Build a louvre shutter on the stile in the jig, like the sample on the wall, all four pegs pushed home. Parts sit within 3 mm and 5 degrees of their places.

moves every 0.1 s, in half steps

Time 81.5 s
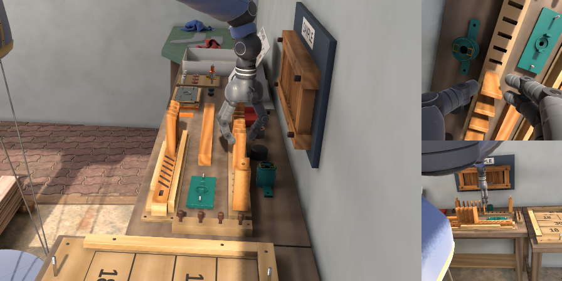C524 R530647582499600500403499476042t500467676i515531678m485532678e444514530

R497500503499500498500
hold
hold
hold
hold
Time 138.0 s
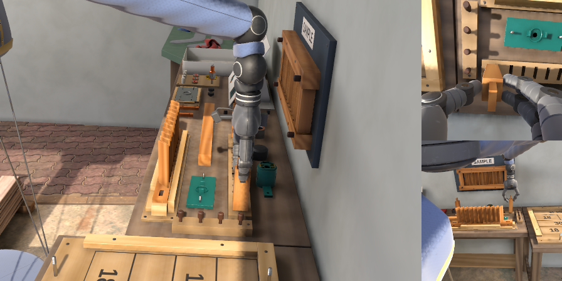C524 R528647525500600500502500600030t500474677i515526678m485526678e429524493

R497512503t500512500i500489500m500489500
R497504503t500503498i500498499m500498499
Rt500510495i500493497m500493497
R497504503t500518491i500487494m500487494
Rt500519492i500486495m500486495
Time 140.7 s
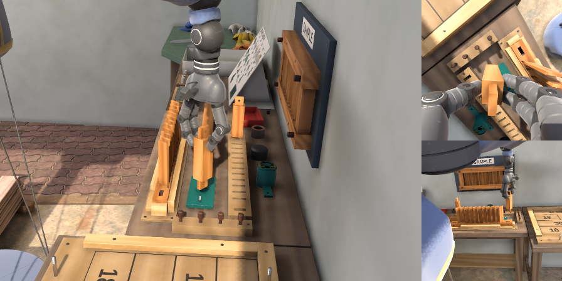C524 R502629530499600500422499562026t500476676i515524678m485524678e414505477

R462496508500464500500
R462496508500464500500
R462496508498464501500
R462496508500464503500
R461496509501464502500
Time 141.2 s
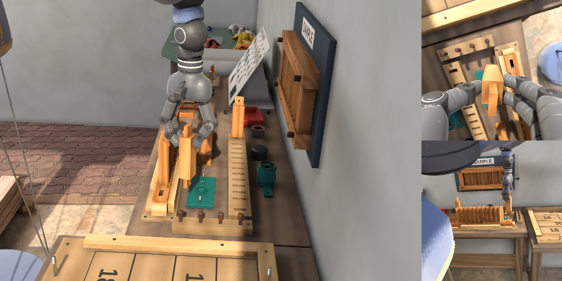C524 R492629531499600500405499532026t500476676i515524678m485524678e410503473

R455500509500464500500
R451506510500464500500e486496486
R448514512501472502500e486498486
R446520514501480502500
R458520512500488500500
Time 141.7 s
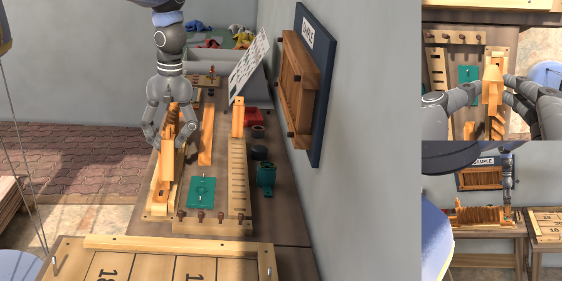C524 R479633533498600500400498504026t500476676i515524678m485524678e405502468

R474512509
R488504505
R494500502
hold
hold
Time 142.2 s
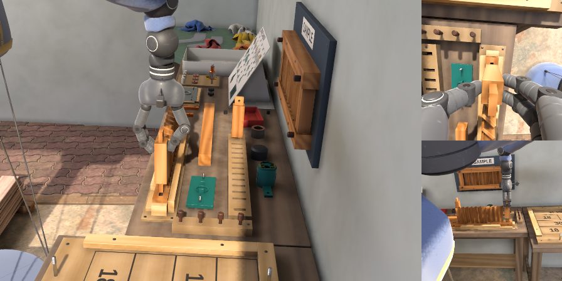C524 R476635534499600500400498502026t500476676i515524678m485524678e404503467

hold
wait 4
R499502498
R498508494500498500500
R499512496
R499514498
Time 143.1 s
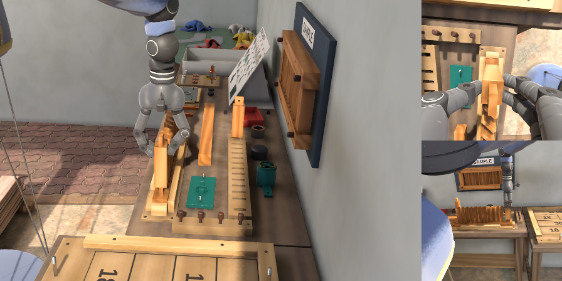C524 R476638533498600500400498501026t500476676i515524678m485524678e404504467

R498520501
R497524503
R498522501
R498518501
hold
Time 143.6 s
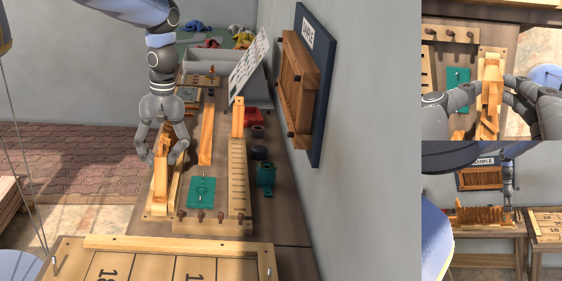C524 R476644533498600500400498501026t500476676i515524678m485524678e406508467

hold
R497498503
hold
R498498501t500514496i500489497m500489497
R498496501t500505499i500496499m500496499
Rt500499500i500501500m500501500
R498494501t500498500i500502500m500502500
R500490503t500497500i500503500m500503500
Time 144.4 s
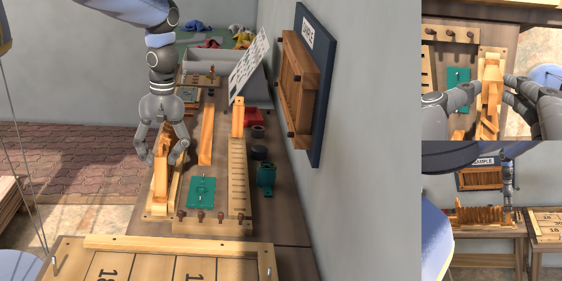C524 R476644533498600500400498501031t500473677i515526678m485526678e406508467

R498478504t500496500i500504500m500504500
R498464504t500488500i500512500m500512500
R497442503t500488500e492472499
R498428504500502500500e491464502
R507436520501508502500t500496500i500504500m500504500
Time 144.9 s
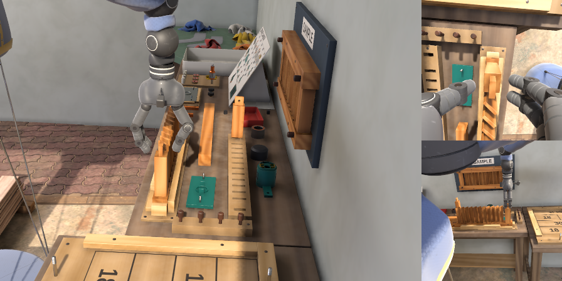C524 R476632533499600501400499502055t500461677i515538678m485538678e403502466

R516456538500514503500
R527478561498524501500
R538494580500532500500
R543502589500534500500e561510564
R543500592499536498500
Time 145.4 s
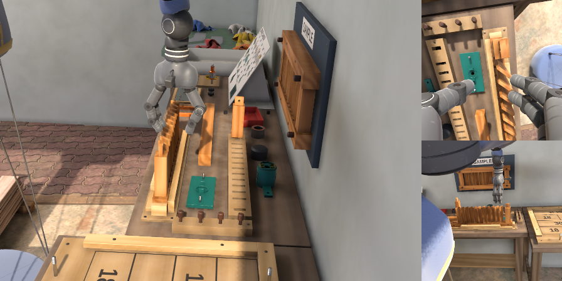C524 R485627550498600501403498525058t500460677i515539678m485539678e414500478

R540498592499538498500
R540498589500536500500
R540500589500536500500e553518573
R541500590499536498500e551514577
R543500592500536497500e548520577
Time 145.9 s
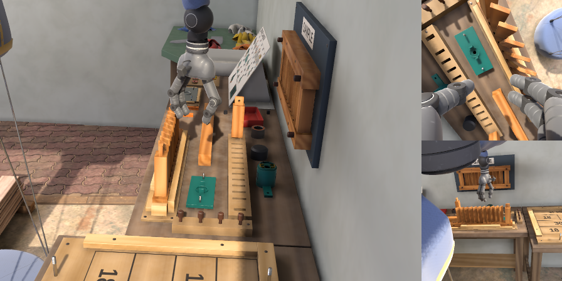C524 R497628574498600500418498557058t500460677i515539678m485539678e429504498

R543498592500536497500e544524575
R541500590500536500500e542524579
R541500590500536500500
R541500590499536498500e536522584
R541500590500536497500e534500597
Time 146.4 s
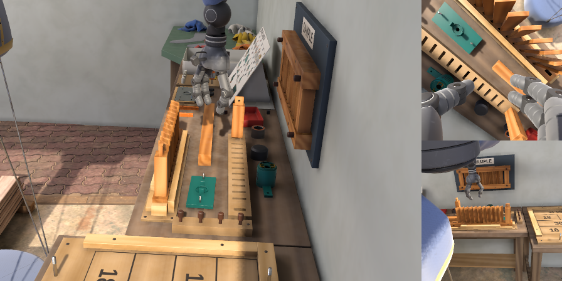C524 R509629598498600500442499581058t500459677i515539678m485539678e441509521

R540498589500536497500e529498598
R541496590499536498500e528516599
R541502590499536498500e526532600
R543502589500536497500e523528606
R541500590500536497500e515508612
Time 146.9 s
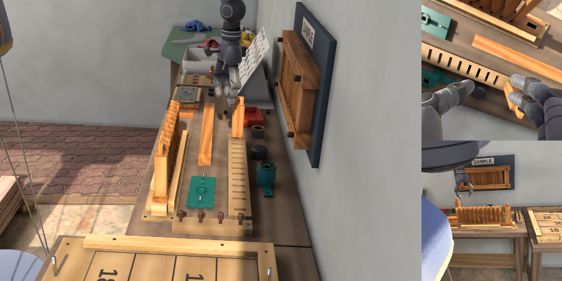C524 R521630622499600500473500596058t500459677i515539678m485539678e448511548

R540500589499536498500e510510619
R537504581499532498500e507528609
R529516569500528497500e505540597
R520534546500518497500e503548573
R509546521500510497500
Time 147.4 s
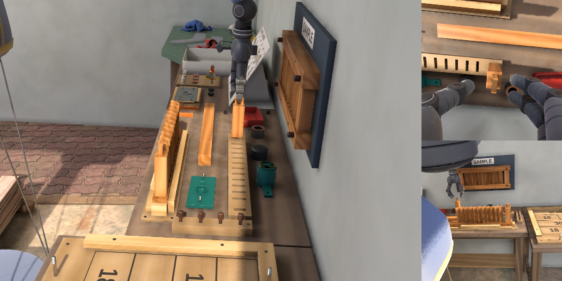C524 R531634642499600500500500600058t500459677i515539678m485539678e450517574

R501544507
R498526501
R497510500
hold
hold
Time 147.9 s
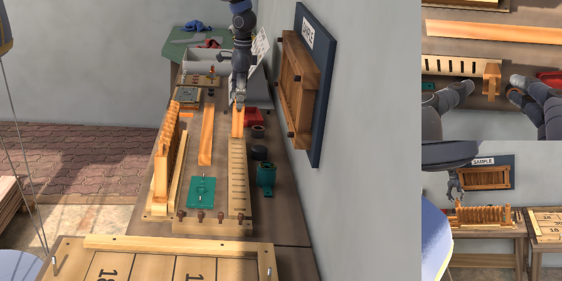C524 R531641643500600500502500600058t500459677i515539678m485539678e450522575

R497508503t500504500i500496500m500496500
R498520501t500512500i500488500m500488500
R498528501t500512500i500488500m500488500
R498528501t500512500i500488500m500488500
R496524501t500512500i500488500m500488500
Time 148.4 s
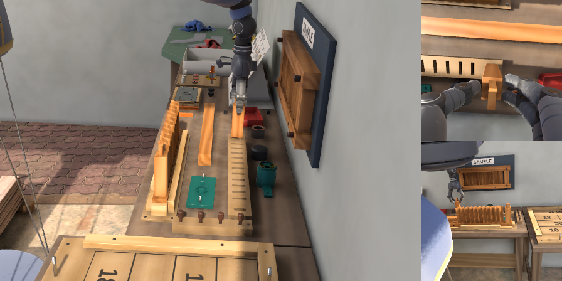C524 R531646643500600500502500600033t500472677i515528678m485527678e450526576

R496514501t500512500i500488500m500488500
R497504503t500504498i500498499m500498499
Rt500511495i500493497m500493497
Rt500518491i500487494m500488494
Rt500520492i500485495m500485495
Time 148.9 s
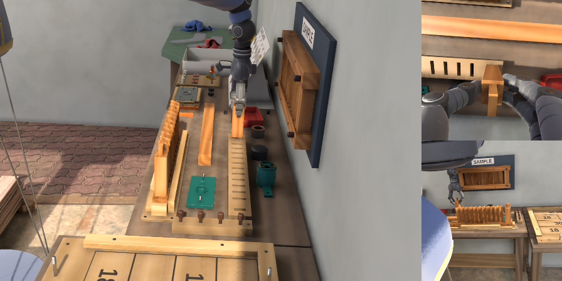C524 R531648643500600500502500600027t500475676i515525678m485525678e450527576

Ri500484495m500484495
hold
R496496501
R496484501
R498468501
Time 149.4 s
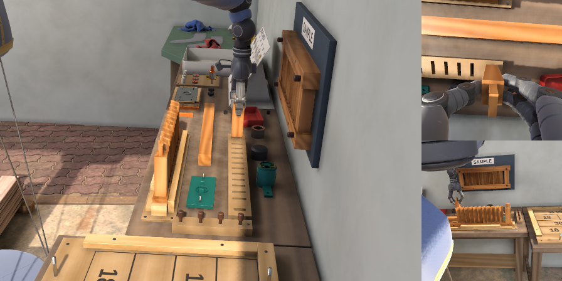C524 R531647643500600500502500600026t500476676i515524678m485524678e450527576

R497440503
R494422502498496501500
R484428500498486501500e496450498
R473446502500476500500
R466466500500470500500
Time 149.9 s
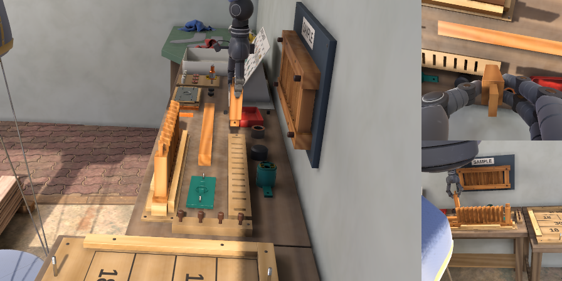C524 R527631643500600500489500599026t500476676i515524678m485524678e449514571

R463480499500466503500
R462490501500464503500
R460496502500464500500
R462496501500464500500
R462496501501464502500
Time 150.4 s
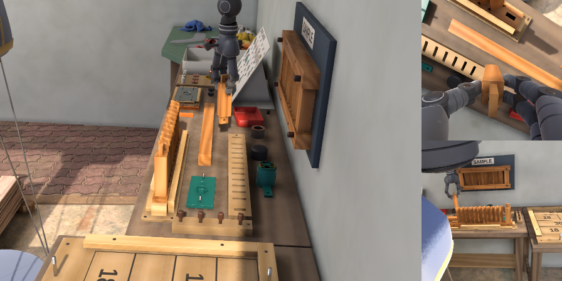C524 R518629642500600500457500590026t500476676i515524678m485524678e449508564

R460496502501464502500
R462498501500464500500
R462496501500462500500
R462496501498462501500e496480498
R462496501498464501500e495478497
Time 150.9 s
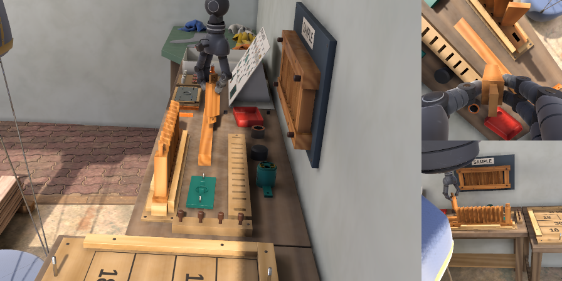C524 R508630641499600500428500570026t500476676i515524678m485524678e447502560

R462498501500464500500
R460496499501464502500
R460496499501464502500
R462498501500464500500
R462498501500464500500
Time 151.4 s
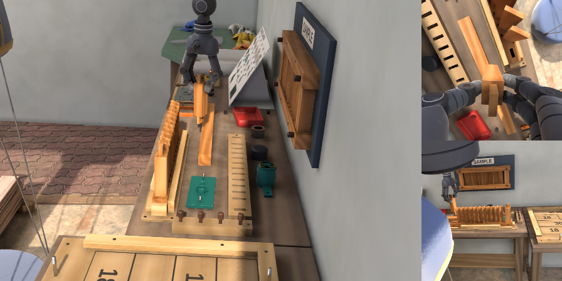C524 R498630641499600500409499541026t500476676i515524678m485524678e446497556

R462496501498464501500
R459496500498464501500e496482501
R454500502501464502500e496484498
R452506498501464502500
R446514495500472500500
